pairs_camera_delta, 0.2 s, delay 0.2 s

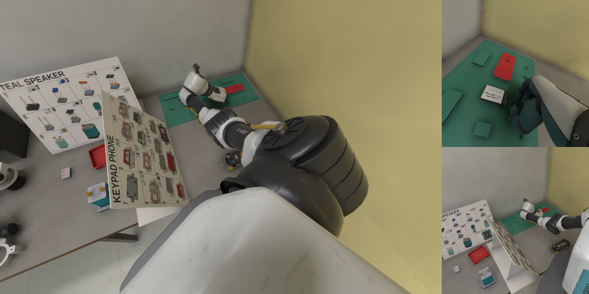R -18 -239 918, -6 30 95, 97 -19 12, 7, tips 17 31 107, 18 63 108, 6 44 74, -10 40 66, -22 39 59. Base. Head -50 60. Camera 684, 0 -50 -87

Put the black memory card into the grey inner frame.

position x=+1 y=+3 z=+6 rotation rx=+0.4 ry=+1.6 rz=-0.3 grip=-1 thumb thumb_x=+0 thumb_y=+0 thumb_z=+0 index index_x=+0 index_y=+0 index_z=+0 middle middle_x=+0 middle_y=+0 middle_z=+0 ring ring_x=+0 ring_y=+0 ring_z=-1 little little_x=+0 little_y=+0 little_z=+0 | base forward=+0 left=+0 turn_left=+0.0 | head pan=+0.0 tilt=-0.1
